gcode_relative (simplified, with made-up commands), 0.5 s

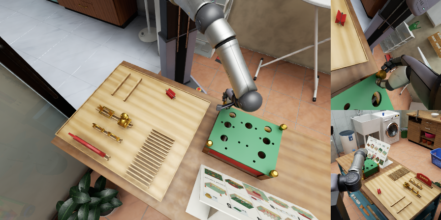R 531 -172 118, 0 1 -100, -83 56 0, 27, tips 13 19 104, 20 59 105, 5 60 105, -9 34 55. Base. Camera 725 -581 748, -43 23 -88, 51 86 -3

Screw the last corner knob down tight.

G91 G1 X0.0 Y0.0 Z0.0 A0.0 B0.0 C0.3 S27.8
